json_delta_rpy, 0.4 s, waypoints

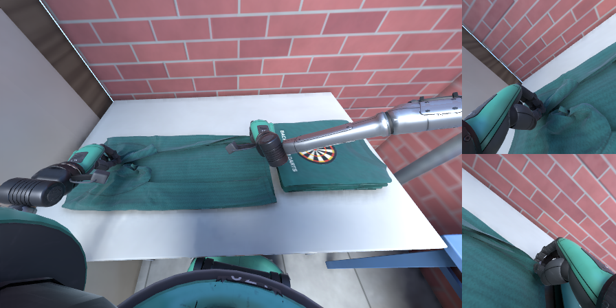R 546 8 836, 36 7 -93, 91 18 37, 0, tips 18 48 121, 22 60 127, 3 53 124, -13 49 122, -27 52 109. L 351 450 857, 32 11 -94, -89 -31 -34, 0, tips 15 -53 119, 22 -53 124, 4 -57 125, -12 -52 122, -27 -54 109. Base. Head 10 45. Camera 139 14 1272, 59 12 -80, 17 -98 -2

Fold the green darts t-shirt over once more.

{"right": {"position": {"x": -4.7, "y": -1.1, "z": 2.3}, "rotation": {"roll": -0.1, "pitch": 0.5, "yaw": 0.5}, "thumb": {"thumb_x": 4.0, "thumb_y": 31.0, "thumb_z": -20.2}, "index": {"index_x": -2.4, "index_y": -29.2, "index_z": -14.0}, "middle": {"middle_x": 1.5, "middle_y": -9.7, "middle_z": -5.3}, "ring": {"ring_x": 0.0, "ring_y": -0.1, "ring_z": 0.0}, "little": {"little_x": 0.1, "little_y": 0.0, "little_z": 0.0}}, "left": {"position": {"x": -14.2, "y": -2.1, "z": 4.2}, "rotation": {"roll": -1.1, "pitch": 2.9, "yaw": -1.3}, "thumb": {"thumb_x": 6.0, "thumb_y": -25.0, "thumb_z": -17.6}, "index": {"index_x": -3.2, "index_y": 19.6, "index_z": -10.7}, "middle": {"middle_x": 0.9, "middle_y": 12.3, "middle_z": -5.5}, "ring": {"ring_x": 0.0, "ring_y": -0.8, "ring_z": 0.0}, "little": {"little_x": 0.1, "little_y": 0.0, "little_z": 0.0}}, "base": {"forward": 0.1, "left": -0.1, "turn_left": 0.0}}
